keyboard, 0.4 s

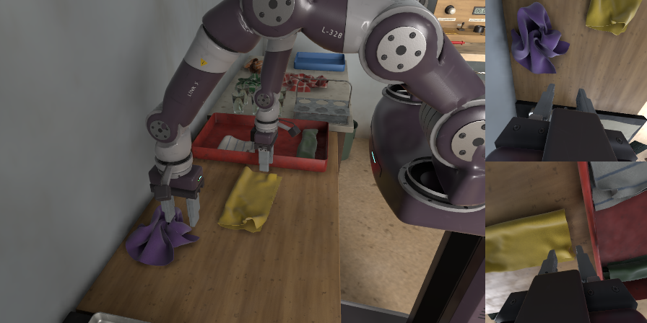R 65 586 886, 1 100 -2, 32 1 95, 39. L -136 488 540, -1 100 0, 97 1 -26, 44. Base. Camera 1419, -1 55 84, 100 2 0

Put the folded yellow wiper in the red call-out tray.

R> a4 f28 s1 k1 q1 j1
